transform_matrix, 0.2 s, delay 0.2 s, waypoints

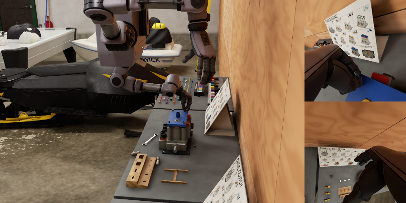R 377 -456 1452, -40 23 -89, 71 -54 -46, 96, tips 15 -12 123, 26 105 124, 5 106 125, -16 106 122, -40 102 103. L 280 376 991, 0 1 -100, -61 -80 0, 5, tips 15 -33 124, 21 -55 126, 5 -51 124, -12 -43 56, -28 -39 51. Base. Camera 432 -1629 1753, -17 93 -33, 99 17 -2
right matrix: 0.584 0.708 -0.398 0.377 0.811 -0.538 0.232 -0.456 -0.049 -0.458 -0.888 1.452; gripper: 0.096; thumb: 0.015 -0.012 0.123; index: 0.026 0.105 0.124; middle: 0.005 0.106 0.125; ring: -0.016 0.106 0.122; little: -0.040 0.102 0.103
left matrix: 0.795 -0.606 -0.003 0.280 -0.606 -0.795 0.007 0.376 -0.006 -0.004 -1.000 0.991; gripper: 0.005; thumb: 0.015 -0.033 0.124; index: 0.021 -0.055 0.126; middle: 0.005 -0.051 0.124; ring: -0.012 -0.043 0.056; little: -0.028 -0.039 0.051
base: 0.000 0.000 0.000

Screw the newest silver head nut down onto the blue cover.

right matrix: 0.585 0.705 -0.401 0.377 0.810 -0.535 0.240 -0.456 -0.045 -0.465 -0.884 1.452
left matrix: 0.402 -0.916 -0.001 0.278 -0.916 -0.402 -0.001 0.374 0.001 0.001 -1.000 0.991; gripper: 0.000; thumb: 0.016 -0.045 0.120; index: 0.020 -0.045 0.122; middle: 0.005 -0.047 0.122; ring: -0.012 -0.042 0.056; little: -0.027 -0.039 0.052
base: 0.000 0.000 0.001
